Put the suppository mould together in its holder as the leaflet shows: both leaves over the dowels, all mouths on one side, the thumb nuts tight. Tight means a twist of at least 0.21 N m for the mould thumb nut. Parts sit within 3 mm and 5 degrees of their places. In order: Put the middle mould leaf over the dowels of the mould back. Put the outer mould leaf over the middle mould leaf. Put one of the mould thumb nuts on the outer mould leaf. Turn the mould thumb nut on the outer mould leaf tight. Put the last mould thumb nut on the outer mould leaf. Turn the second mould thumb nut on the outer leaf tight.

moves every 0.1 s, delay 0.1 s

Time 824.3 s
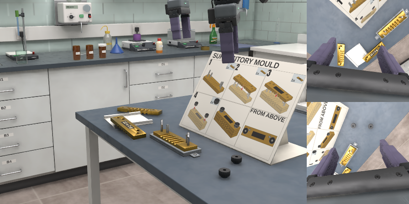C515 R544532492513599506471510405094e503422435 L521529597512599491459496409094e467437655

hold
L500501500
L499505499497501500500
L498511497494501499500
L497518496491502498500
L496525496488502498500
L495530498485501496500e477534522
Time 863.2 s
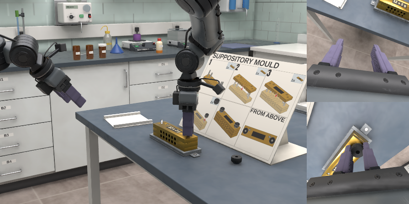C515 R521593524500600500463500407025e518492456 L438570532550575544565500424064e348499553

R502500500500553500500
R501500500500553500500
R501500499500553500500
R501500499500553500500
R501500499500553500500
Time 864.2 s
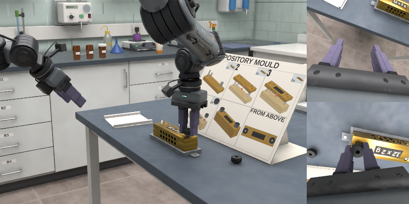C515 R522593524500600500428500569025e503504451 L438570532550575544565500424064e348499553

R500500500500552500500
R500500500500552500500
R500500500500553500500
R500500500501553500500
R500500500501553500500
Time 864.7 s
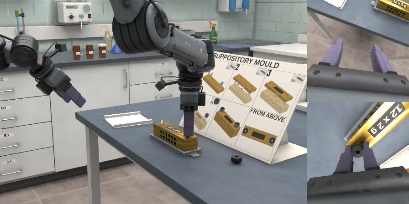C515 R522593524500600500522500598025e490511449 L438570532550575544565500424064e348499553

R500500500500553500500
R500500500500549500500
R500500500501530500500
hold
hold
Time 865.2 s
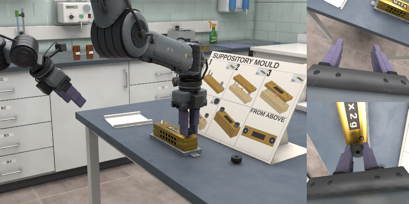C515 R522593524500600500585500553025e479514449 L438570532550575544565500424064e348499553

R500500500500499500512
hold
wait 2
R500500501
hold
R500499502500496500500e505499500
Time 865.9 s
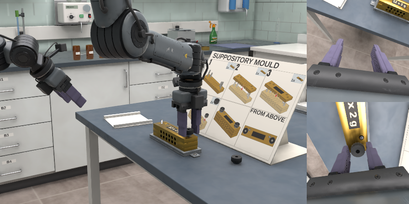C515 R522593524500600500584500554037e479514449 L438570532550575544565500424064e348499553

R500500501500478500500e511498499
R501500500500459500500
R500500500500450500500
R500500500500449500500
R500500500500449500500e524491502
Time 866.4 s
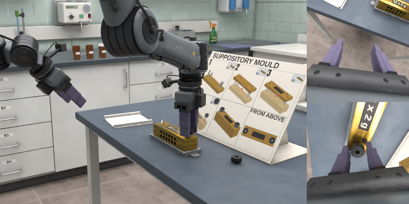C515 R522593524500600500545500589037e485512449 L438570532550575544565500424064e348500553

R500499501500449501500
R501499500500450501500
R500500500500450501500
R500501500500450500500
R500500500500450500500
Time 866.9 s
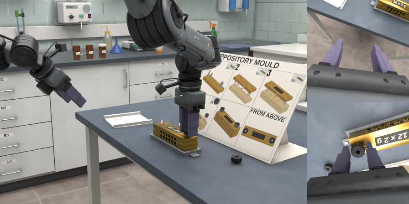C515 R522593524500600500442500582037e500506450 L438570532550575544565500424064e348499553

R500499500500449500500
R500500500500449501500
R500500500499450501500
R500500500500450500500
R500500501500450500500
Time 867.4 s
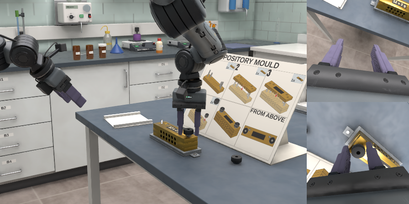C515 R522593524500600500400500497037e510499453 L438570532550575544565500424064e348499553

R500500500500450500500
R500499501500449500500
R500500499500449500500
R500500500500450500500
R500500500500450500500
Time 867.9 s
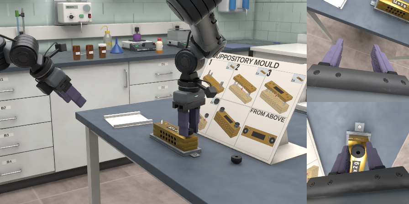C515 R522593524500600500447500415037e517493456 L438570532550575544565500424064e348499553

R500499501500449500500
R500500500500449500500
R500500500500449500500
R500500500500449500500
R500499500500449500500
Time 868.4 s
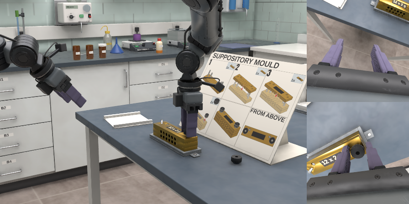C515 R522593524500600500542500409037e522486459 L438570532550575544565500424064e348499553

R500500500500450500500
R500500500500450500500
R500500500500449500500
R500500500500449500500
R500500500500449500500
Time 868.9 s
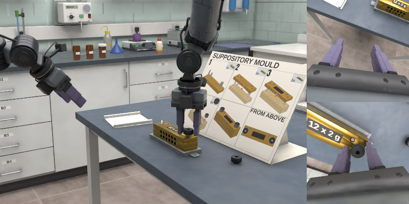C515 R522593524500600500599500485037e525480464 L438570532550575544565500424064e348499553

R500499500500449500500
R500499500500453500500
R500500500500471500500
hold
hold
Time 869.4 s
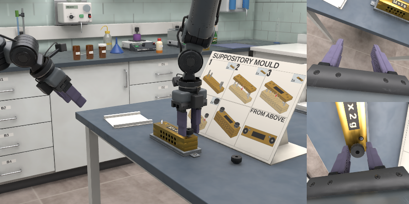C515 R522593524500600500583500556037e527476467 L438570532550575544565500424064e348499553

hold
R500500500500500500479
hold
hold
hold
hold
